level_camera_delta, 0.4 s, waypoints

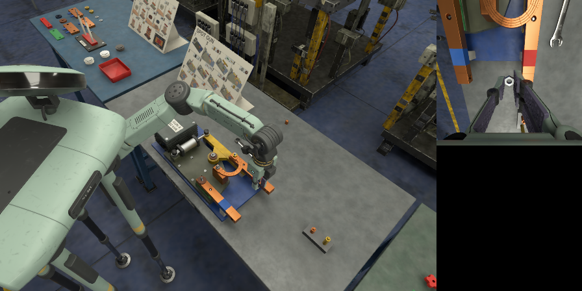R 142 866 514, 1 100 0, 75 -1 66, 16. Base. Camera 1005, 0 79 62, 100 0 0

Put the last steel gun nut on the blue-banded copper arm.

R407488522500440501491 B500500500
